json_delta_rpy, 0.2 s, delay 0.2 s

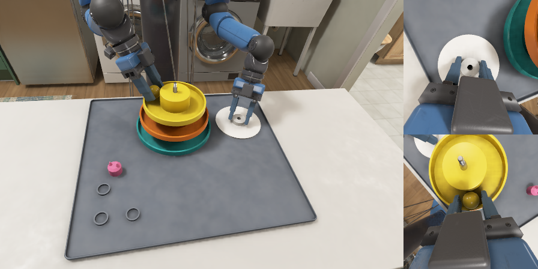R 385 -53 126, 25 43 -87, 87 -50 0, 48. L 415 215 27, 43 -25 -87, -50 -87 0, 43. Base. Camera 955 -62 567, -65 19 -73, 18 98 10

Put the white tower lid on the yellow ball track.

{"right": {"position": {"x": 6.2, "y": -1.7, "z": 27.7}, "rotation": {"roll": -0.2, "pitch": -2.2, "yaw": 0.6}, "grip": 0.60}, "left": {"grip": 0.35}}
